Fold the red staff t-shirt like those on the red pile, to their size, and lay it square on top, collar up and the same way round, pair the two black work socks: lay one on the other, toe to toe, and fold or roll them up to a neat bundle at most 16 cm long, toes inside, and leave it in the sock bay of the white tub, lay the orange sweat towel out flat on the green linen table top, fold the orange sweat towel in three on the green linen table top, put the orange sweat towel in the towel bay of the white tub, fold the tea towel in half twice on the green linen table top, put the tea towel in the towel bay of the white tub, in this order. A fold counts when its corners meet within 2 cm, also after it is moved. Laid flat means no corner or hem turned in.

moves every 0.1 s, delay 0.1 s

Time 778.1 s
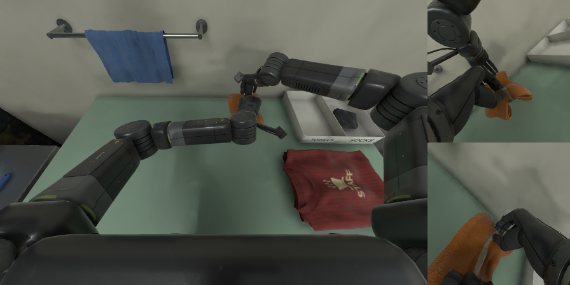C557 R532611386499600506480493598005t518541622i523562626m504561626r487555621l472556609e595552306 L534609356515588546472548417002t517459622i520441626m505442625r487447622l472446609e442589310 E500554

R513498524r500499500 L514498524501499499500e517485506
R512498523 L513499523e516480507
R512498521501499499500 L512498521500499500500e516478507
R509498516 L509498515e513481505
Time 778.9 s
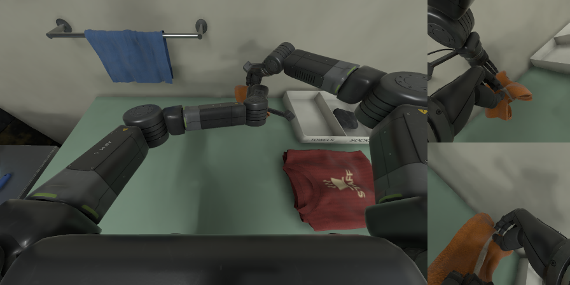C557 R541611402499600507478493597005t518541622i523562626m504561626r487554622l472556609e589554309 L543608371514588546474548416002t517459622i520441626m505442625r487447622l472446609e451578314 E500554

hold
hold
hold
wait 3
B500495499
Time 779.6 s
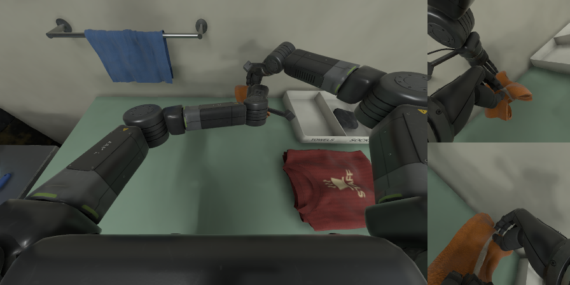C557 R541611402499600507478493597005t518541622i523562626m504561626r487554622l472556609e589554309 L544608371514587546474548417002t517459622i520441626m505442625r487447622l472446609e451578314 E500554

B500486498
B501476498
B501466497
B501458495
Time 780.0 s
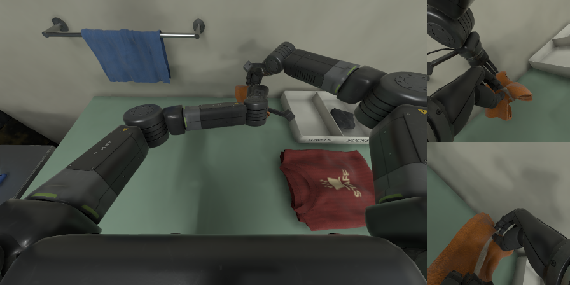C557 R542610402500600507478494597005t518541622i523562626m504561626r487554622l472556609e593554309 L544608371515587546474549417002t517459622i520441626m505442625r487447622l472446609e455578314 E500554

B501451494
B501446494
B501442494
B501441493
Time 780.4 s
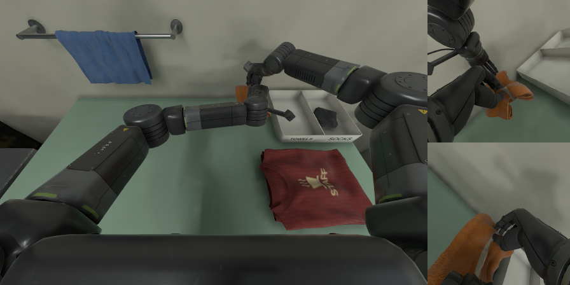C557 R541611402499600506478494597005t518541622i523562626m504561626r487554622l472556609e590554309 L544608371515587546474548417002t517459622i520441626m505442625r487447622l472446609e452578314 E500554

B502440493
B502441493
B501446494
L497498499 B501450494
